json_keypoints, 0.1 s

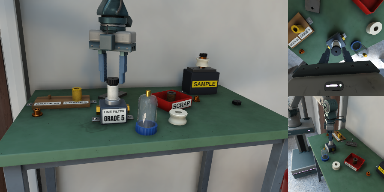R 592 294 120, 0 0 -100, 94 -35 0, 42. Camera 605 -289 266, 12 94 -32, 99 -11 5
{"arm": {"points": [592.0, 294.0, 240.4, 563.2, 304.5, 120.3, 620.9, 282.9, 120.4]}}

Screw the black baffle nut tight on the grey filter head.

{"arm": {"points": [591.6, 294.4, 240.2, 561.2, 288.7, 120.2, 622.0, 298.4, 120.2]}}
